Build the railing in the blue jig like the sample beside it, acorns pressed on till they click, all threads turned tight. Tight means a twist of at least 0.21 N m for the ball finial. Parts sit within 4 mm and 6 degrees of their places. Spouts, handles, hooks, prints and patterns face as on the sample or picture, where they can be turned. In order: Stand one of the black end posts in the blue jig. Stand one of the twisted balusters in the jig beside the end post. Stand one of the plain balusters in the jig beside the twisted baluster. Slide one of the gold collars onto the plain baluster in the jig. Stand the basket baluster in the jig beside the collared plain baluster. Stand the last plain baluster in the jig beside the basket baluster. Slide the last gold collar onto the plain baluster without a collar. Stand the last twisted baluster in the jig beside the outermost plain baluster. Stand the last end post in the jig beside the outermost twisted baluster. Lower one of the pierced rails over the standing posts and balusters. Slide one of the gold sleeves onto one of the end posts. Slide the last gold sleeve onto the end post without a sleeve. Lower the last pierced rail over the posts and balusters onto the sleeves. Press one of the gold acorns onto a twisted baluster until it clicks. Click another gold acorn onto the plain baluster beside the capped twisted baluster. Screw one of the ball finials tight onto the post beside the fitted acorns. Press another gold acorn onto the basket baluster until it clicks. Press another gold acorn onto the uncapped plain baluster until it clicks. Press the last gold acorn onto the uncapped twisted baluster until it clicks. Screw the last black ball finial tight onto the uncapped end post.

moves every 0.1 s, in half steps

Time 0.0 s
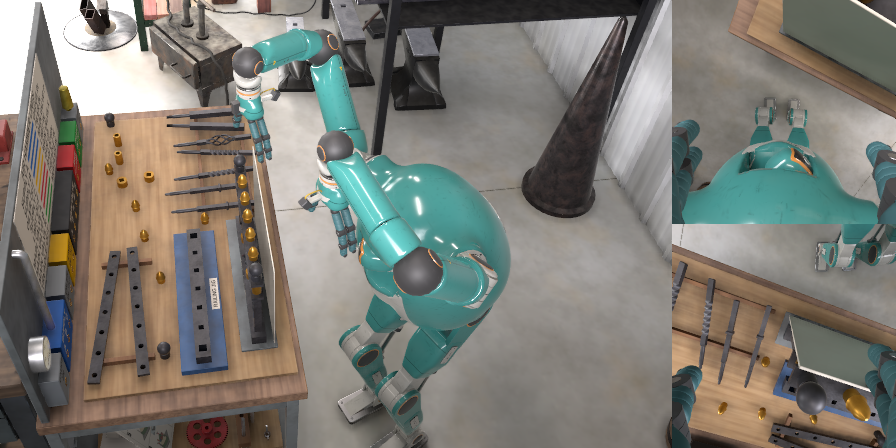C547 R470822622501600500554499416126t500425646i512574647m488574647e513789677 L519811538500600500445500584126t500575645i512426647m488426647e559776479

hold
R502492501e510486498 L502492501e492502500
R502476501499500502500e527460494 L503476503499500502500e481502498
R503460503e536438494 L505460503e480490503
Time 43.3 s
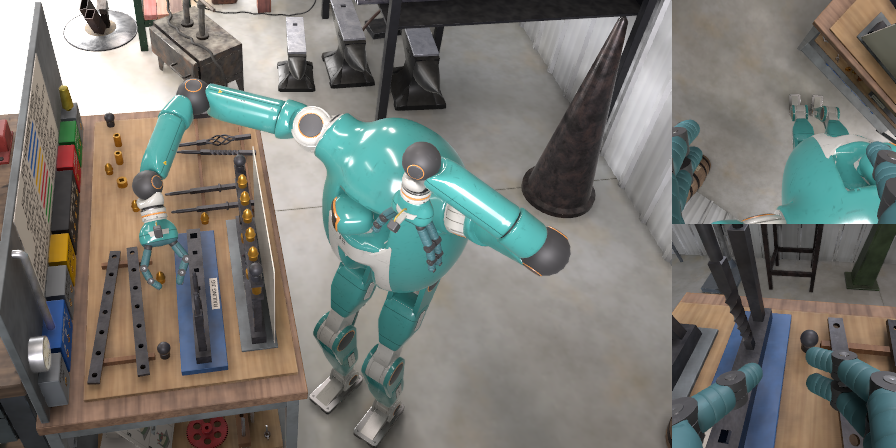C547 R426860536525563426405500467034t500474645i512525646m488525646e431812650 L557793510500600500423500564126t500575645i512426647m488426647e619769488

R498498522502508496500
R495496542504514494500
R491494564509522493500
R492492580511528489500
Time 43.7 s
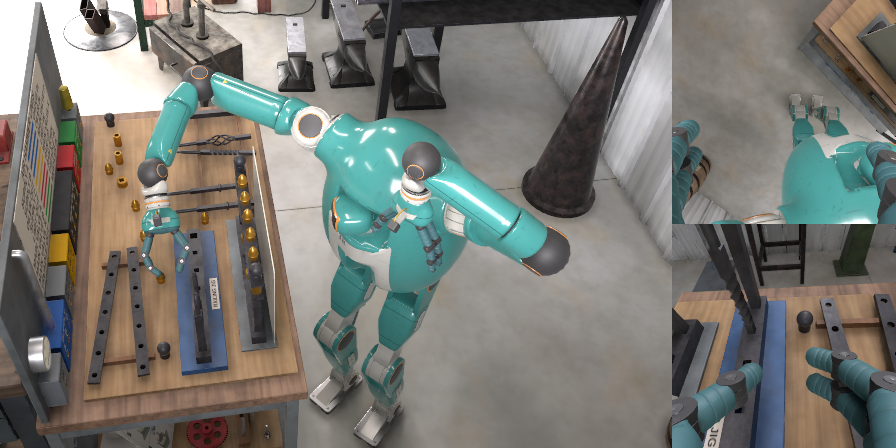C547 R425859547519565427402506481034t500474645i512525646m488525646e435806658 L557793511500600500423500564126t500575645i512426647m488426647e619769488

R491492590513530487500
R491490592513530487500
R491492590513532487500
R493494586513532487500
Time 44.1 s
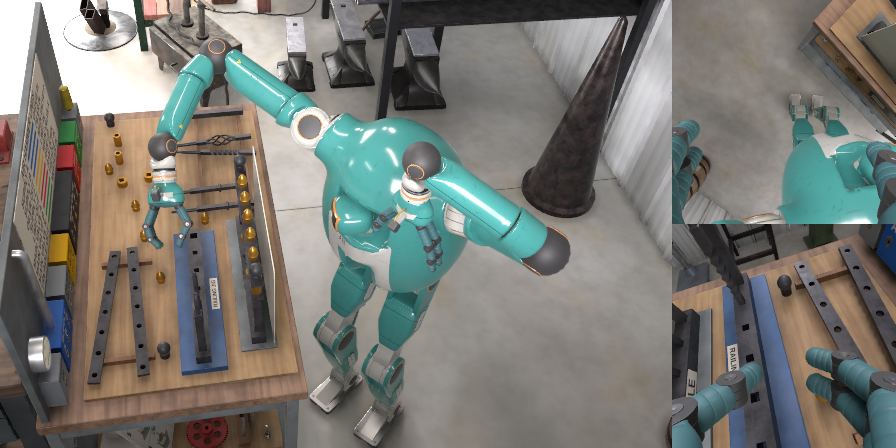C547 R423858567508571430402517506034t500474645i512525646m488525646e445794671 L557793511500600500423500564126t500575645i512426647m488426647e619769488

R498498580515530487500
R505504569517530487500
R510508559519530487500
R514512551521528488500
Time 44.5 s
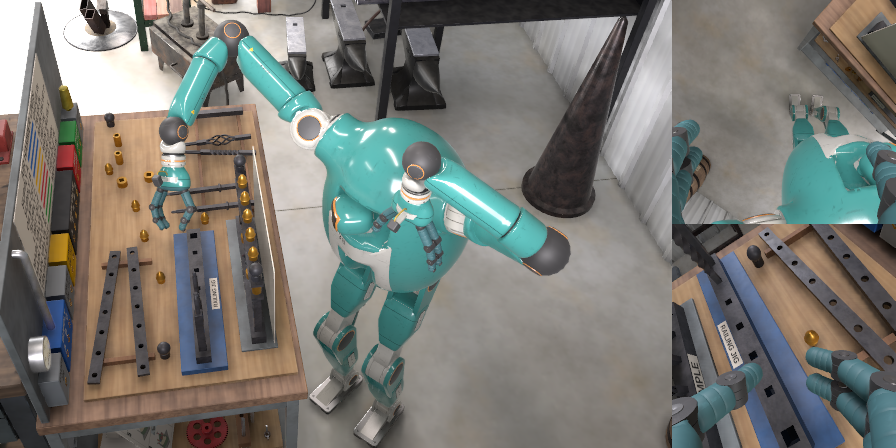C547 R424859581500579439408523531034t500474645i512525646m488525646e454785678 L557793511500600500423500564126t500575645i512426647m488426647e619769488

R518514548521528488500
R519514546521528490500
R519514546521528488500
R521514546521528488500e520480504
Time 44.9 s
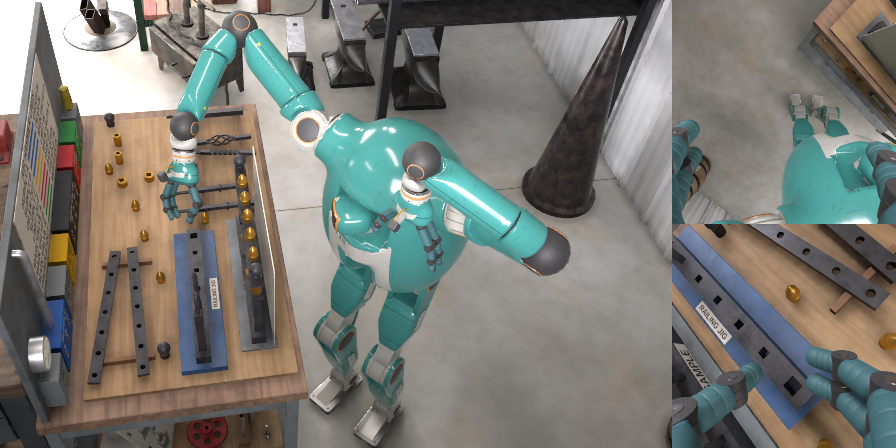C547 R427862591496587451417525550034t500474645i512525646m488525646e460778679 L557793511500600500423500564126t500575645i512426647m488426647e619769488

R519514546519528487500
R519514546519528487500
R519516546521528488500
R519516546521528488500
